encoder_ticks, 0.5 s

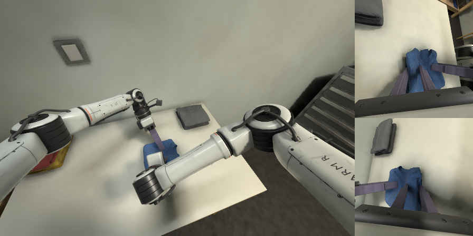R joints 78 -7 -116 101 -138 88 14, 397 65 28, 58 -4 -81, -78 -31 -54, 37. L joints 68 21 -84 51 -72 85 -40, 489 100 27, -38 -41 -83, -80 -31 51, 36. Torso joints 402. Base. Head 3 46. Camera 149 4 572, 70 4 -72, 5 -100 0
2931,1966,726,3199,473,3051,2204,37,2827,2289,1095,2623,1233,3018,1590,36,402,0,0,2048,2081,2568

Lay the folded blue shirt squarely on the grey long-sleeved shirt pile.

2929,1966,722,3188,464,3040,2203,28,2822,2294,1095,2637,1234,3014,1597,27,401,0,0,2048,2080,2568
